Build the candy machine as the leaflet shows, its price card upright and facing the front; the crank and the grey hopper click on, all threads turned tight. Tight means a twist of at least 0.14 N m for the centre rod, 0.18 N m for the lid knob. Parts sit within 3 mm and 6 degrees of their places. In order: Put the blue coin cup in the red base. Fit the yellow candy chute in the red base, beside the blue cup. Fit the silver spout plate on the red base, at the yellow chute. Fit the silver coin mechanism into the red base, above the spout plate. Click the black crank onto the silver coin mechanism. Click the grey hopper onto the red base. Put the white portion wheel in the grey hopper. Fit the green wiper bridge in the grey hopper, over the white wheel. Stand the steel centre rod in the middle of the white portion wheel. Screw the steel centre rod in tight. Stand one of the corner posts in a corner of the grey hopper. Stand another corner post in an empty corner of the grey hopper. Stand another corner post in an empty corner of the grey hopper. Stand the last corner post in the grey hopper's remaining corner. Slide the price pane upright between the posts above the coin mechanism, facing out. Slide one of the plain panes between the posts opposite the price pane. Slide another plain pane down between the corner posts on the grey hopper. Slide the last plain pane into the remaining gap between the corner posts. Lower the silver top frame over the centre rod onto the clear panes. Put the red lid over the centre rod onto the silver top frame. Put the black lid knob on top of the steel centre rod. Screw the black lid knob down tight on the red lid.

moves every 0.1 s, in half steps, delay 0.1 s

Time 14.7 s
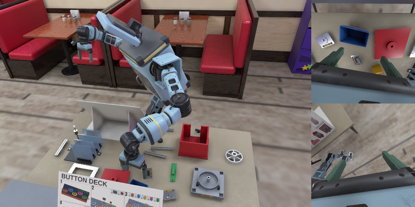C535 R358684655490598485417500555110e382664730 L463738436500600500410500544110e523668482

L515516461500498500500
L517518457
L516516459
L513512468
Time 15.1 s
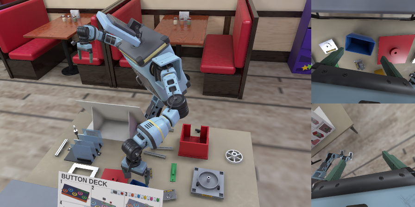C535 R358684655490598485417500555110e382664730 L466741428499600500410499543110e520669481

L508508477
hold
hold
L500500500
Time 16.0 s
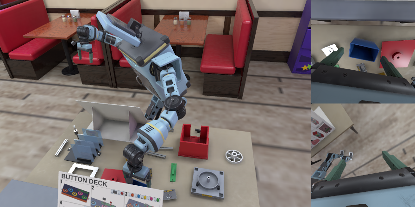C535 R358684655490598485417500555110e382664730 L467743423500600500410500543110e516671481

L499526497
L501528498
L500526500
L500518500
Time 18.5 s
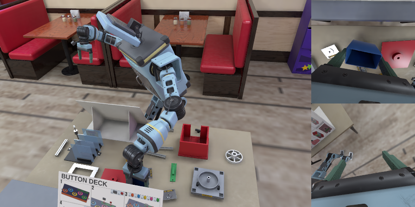C535 R358684655490598485417500555110e382664730 L467744423499600500410500543089e516672481

L492486523500506500500
L488476542500512500500e527480501
L481468561500516500500
L478460577502520501500
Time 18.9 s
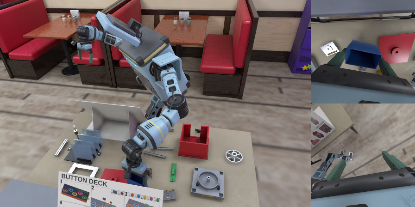C535 R358684655490598485417500555110e382664730 L465740429500600499413500549089e519669481

L475454586503522499500
L473452590501524498500
L471452592500526500500
L471452592502526501500
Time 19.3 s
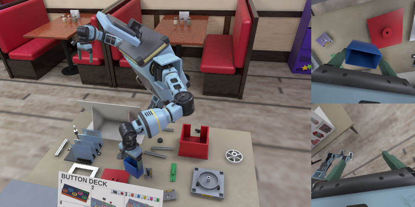C535 R358684655490598485417500555110e382664730 L460730448500600499422501563089e528667483

L473452590503524499500
L472452590501524498500
L472452590501524498500
L474458582503522499500e489486496
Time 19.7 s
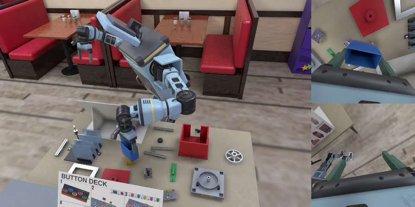C535 R358684655490598485417500555110e382664730 L454720467500600499435501576089e530665483

L477464568502518501500e482486496
L483474549502514501500e484492497
L491484533500510500500e492492497
L495490515e492496499
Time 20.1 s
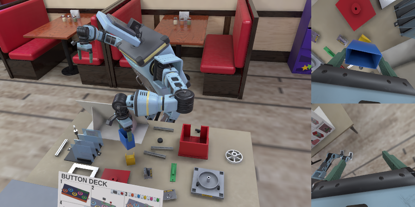C535 R358684655490598485417500555110e382664730 L450713480500600499445501584089e527663482

L498496506
hold
hold
hold
B501499506
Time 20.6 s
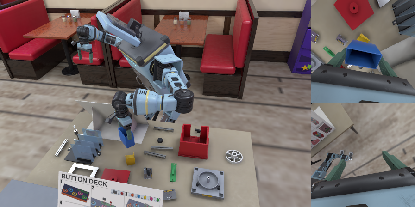C535 R358684655490598485417500555110e382664730 L450713482500600499446501584089e526662482

B502498516
B503497529
B504495540
B505494550
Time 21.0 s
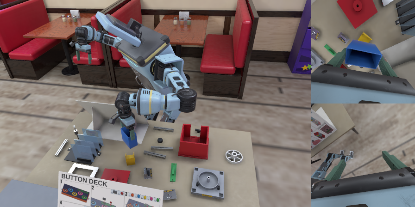C535 R356684649491598485414500552110e377664725 L455713481500600499442501582089e532662484

B506493558
B507492565
B508491571
B508491576
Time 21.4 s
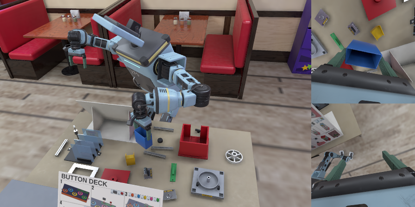C535 R350684628493598483407500536110e357664706 L476713478500600499429501571089e551662495

B509491579
B509491579
B509491577
B508492574
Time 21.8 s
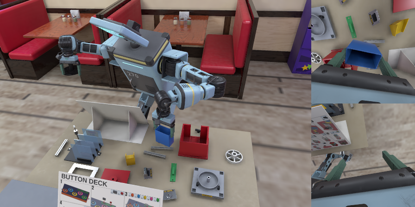C535 R348684597498598482401500514110e337664675 L505713481501600499415501553089e574662515

B507492569
B506493562
B506493554
B505494545
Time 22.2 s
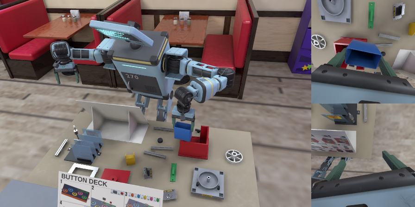C535 R352684570501598482400500493110e325664644 L530713489501600499406501534089e591662536

B504496535
B502498523
B501499511
hold
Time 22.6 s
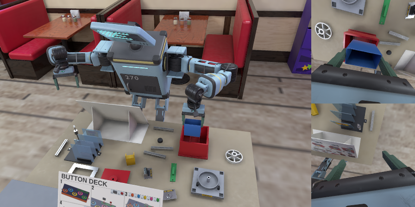C535 R357684556503598483402500482110e322664627 L542713495501600499403501523089e598662549

hold
hold
hold
L504506501
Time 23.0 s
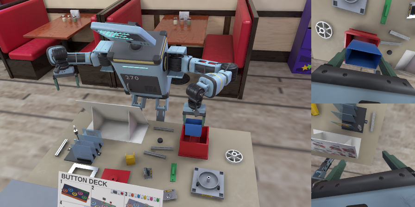C535 R357684556503598482402500482110e322664626 L543713495501600499403501523089e598662549

L507512504500498500500
L510518508
L511520506500498500500
L511518506
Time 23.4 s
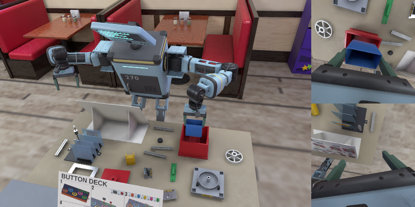C535 R357684556503598482402500482110e322664626 L544715496501600500402501522089e599663551

L509514505500498500500
hold
L500502500
hold
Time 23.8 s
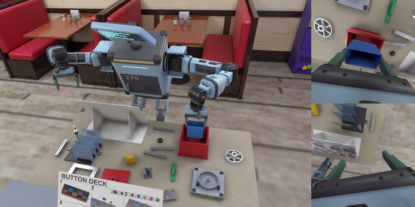C535 R357684556503598482402500482110e322664626 L546718497501600500402501521089e600664552

hold
L499506497
L499514496501500503500
L498530495
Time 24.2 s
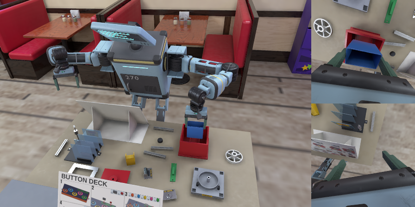C535 R357684556503598482402500482110e322664626 L546719497501600500402501521089e599664552

L498544495499500502500
L499558497
L500564500
L499564502
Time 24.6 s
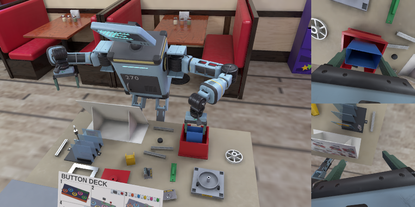C535 R357684556503598482402500482110e322664626 L545731496500600500402500521089e599667551

L500558500499500502500
L500544500
L500528500
L500512500
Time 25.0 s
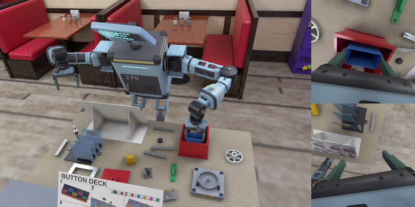C535 R357684556503598482402500482110e322664626 L545741496499600500402499521089e598669550

hold
hold
L500502500
L500506500
L500510500501502498500
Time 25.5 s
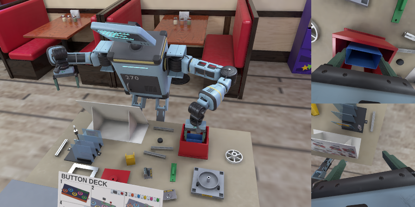C535 R357684556503598482402500482110e322664626 L545742496499600500402499521089e598669550

L498512499
L498514499
L500516500
L502516501
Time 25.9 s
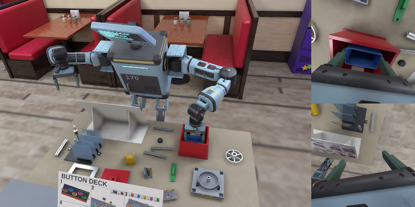C535 R357684556503598482402500482110e322664626 L545745496500600500402500522089e597670549

L502516501
L500512500
L500508500
L500504500
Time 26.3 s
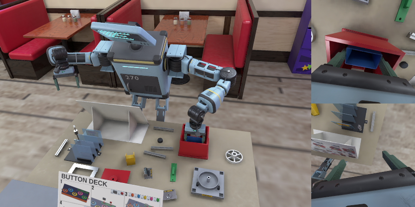C535 R357684556503598482402500482110e322664626 L545748496500600500402500522089e597671549

hold
hold
L500502500500500500510
L500502500500500500508
hold
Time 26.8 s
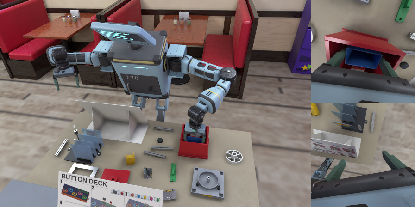C535 R357684556503598482402500482110e322664626 L545748496500600500402500522099e597671549

hold
L500492500
L500480500e503488503
L500460500
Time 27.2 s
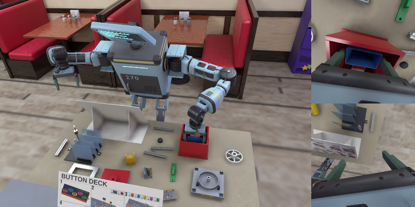C535 R357684556503598482402500482110e322664626 L545747496500600500402500522097e597671549

L500440500
L500440500
L500452500
L500472500
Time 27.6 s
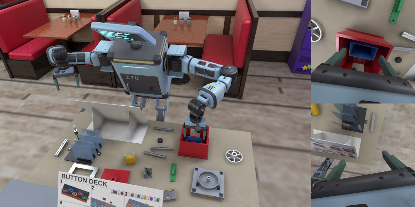C535 R357684556503598482402500482110e322664626 L545736496500600499402500522097e598668551

L500488500
hold
hold
L488500498500498500496
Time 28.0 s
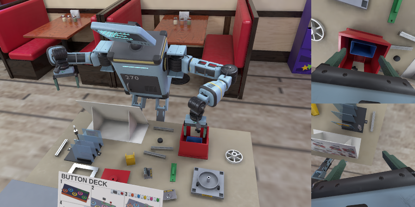C535 R357684556503598483402500482110e322664626 L545733496500600500402500522097e599667551

L470500494500496500493
L447500488500494500500
L427500486500492500496
L408500484500490500500e449496434
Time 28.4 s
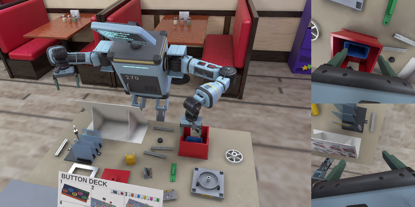C535 R357684556503598482402500482110e322664626 L537733494500600500402500518086e596667546

L394500481500488500496
L389500479500488500500
L389500479500488500497
L391500480500488500500
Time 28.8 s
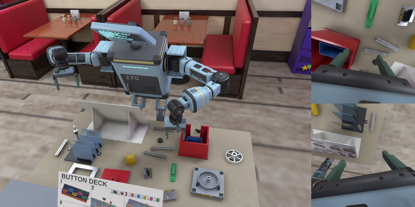C535 R357684556503598483402500482110e322664626 L515733490500600500400500510079e582667531

L390500482500488500497e412500443
L388502481499488502500e409498450
L387500478499486502500e404500454
L391506480500486500500
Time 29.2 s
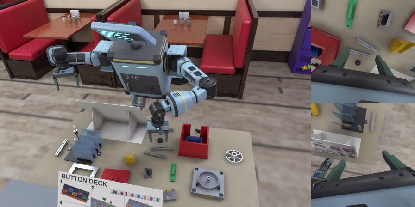C535 R357684556503598482402500482110e322664626 L491733486500600500400500500076e563668519

L393510480498488499500
L393518480498488499500
L395524479499488502500
L405526480499490502500e403514492
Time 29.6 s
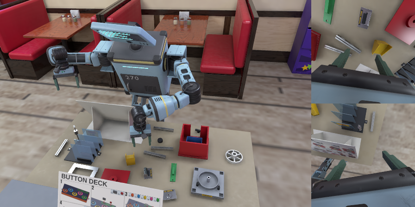C535 R357684556503598483402500482110e322664626 L467736482501600500400501490076e540671512

L423526484497492501500
L444520490498494499500
L465514492500496500500
L483506494
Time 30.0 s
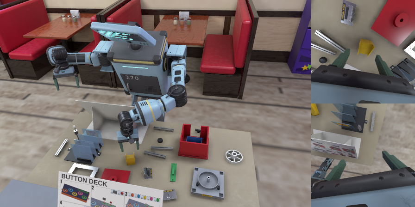C535 R357684556503598483402500482110e322664626 L452741479501600501401501485076e522674511

hold
hold
hold
L502508501
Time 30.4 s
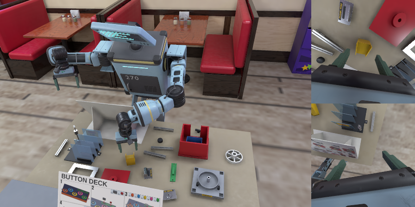C535 R357684556503598482402500482110e322664626 L451742479500600500401500484076e519675511

L502516501497498501500
L502528501
L501536503
L499542502
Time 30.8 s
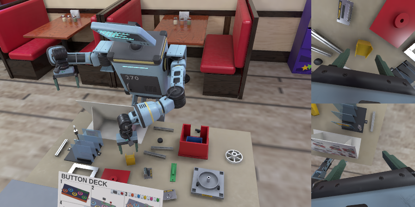C535 R357684556503598482402500482110e322664626 L451746479500600499401500483076e520676511

L500542500
L500540500
L500536500
L500526500e493508502
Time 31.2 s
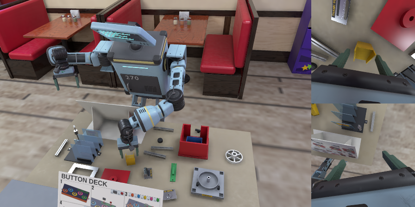C535 R357684556503598482402500482110e322664626 L451755479500600499401500483076e519682512

L502518501
L501508498
hold
hold
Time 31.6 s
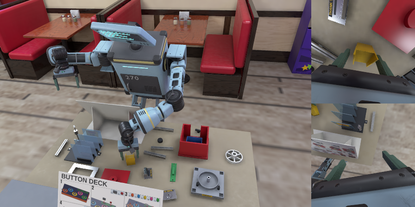C535 R357684556503598482402500482110e322664626 L451758479500600499401500483076e518683513

L500500500500500500460
L500500500500500500460
L500500500500500500460
L500500500500500500460
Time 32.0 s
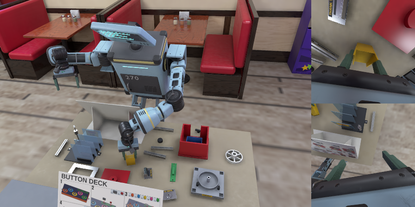C535 R357684556503598482402500482110e322664626 L451758479500600499401500483050e518683513

L500498500500500500490
L500492500500500500490
L500484500500500500490
L500474500
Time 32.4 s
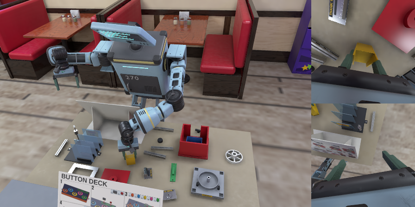C535 R357684556503598482402500482110e322664626 L451757479500600499401500483049e518683513

L500468500
L500472500
L500480500
hold
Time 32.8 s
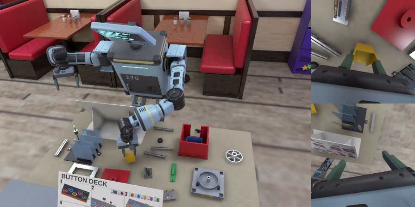C535 R357684556503598482402500482110e322664626 L451751479500600499401500483049e519680512

hold
L500500500
hold
L502498501
L508492503500502500500
L517482506
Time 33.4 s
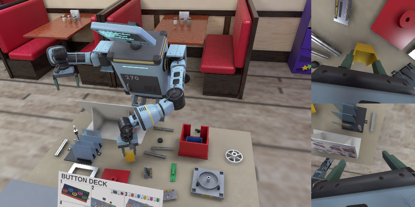C535 R357684556503598482402500482110e322664626 L451751479500600499401500483049e520679512

L532464511500504500500
L545450515500508500500e557466494
L557438517502508501500e568460498
L567432521503510499500e577458503
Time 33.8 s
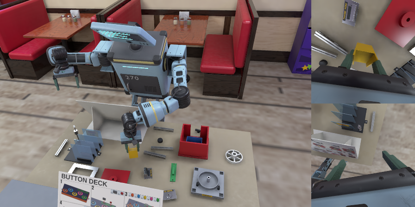C535 R357684556503598482402500482110e322664626 L459742482499600499401499488049e532673511

L572432524503510499500e582460509
L576440526502510501500
L582450526500510500500
L590468528501510498500
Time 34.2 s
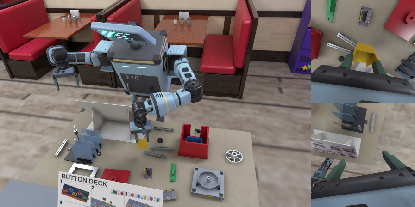C535 R357684556503598482402500482110e322664627 L473730486499600499400499494049e545667513

L595482530503510499500
L597492533502510501500
L598498534502510501500e591494548
L599500532501510498500e586494552
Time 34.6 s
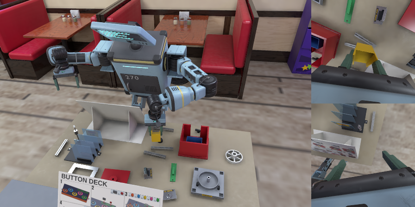C535 R357684556503598482402500482110e322664627 L493725492499600500400499502049e565665520

L599500532501510498500e585498561
L599498532500510500500e581500568
L599500532502510501500e580500576
L598500534502510501500
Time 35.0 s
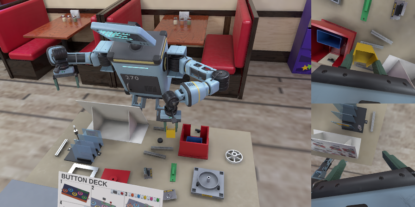C535 R357684556503598482402500482110e322664626 L514725499499600499400499509049e584664533

L598500534501510498500
L597500531501510498500
L588500528500510500500
L574500525500508500500
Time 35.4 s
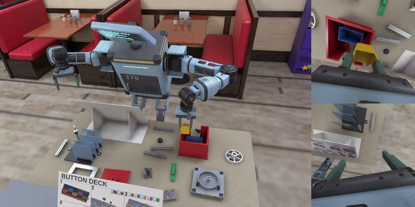C535 R357684556503598482402500482110e322664627 L536725506499600500401499517049e599665551

L553500518500506500500
L535498510
L516498503
L504500501501500498500
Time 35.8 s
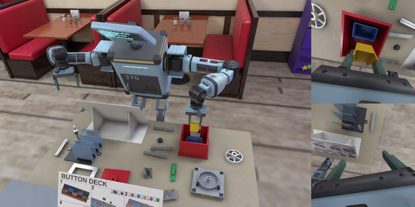C535 R357684556503598482402500482110e322664627 L548725510499600500402499522049e605666563

hold
hold
L500508500
L500518500497500501500
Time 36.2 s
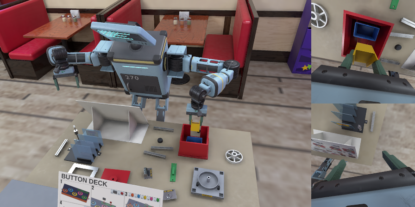C535 R357684556503598482402500482110e322664626 L548725510500600500402500522049e605666563

L500534500
L502548501497500501500
L500560500
L500564500498500499500
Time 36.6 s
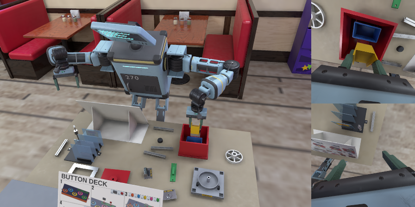C535 R357684556503598482402500482110e322664626 L548732510499600499402499522049e605666563

L500564500
L500558500
L499544502
L499528502
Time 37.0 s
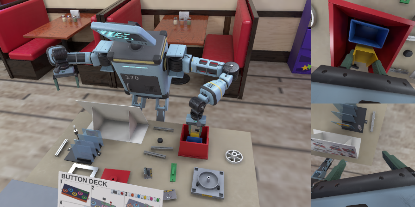C535 R357684556503598482402500482110e322664626 L548745510499600498402500522049e604669561

L500512500
L500504500
L500500500
hold
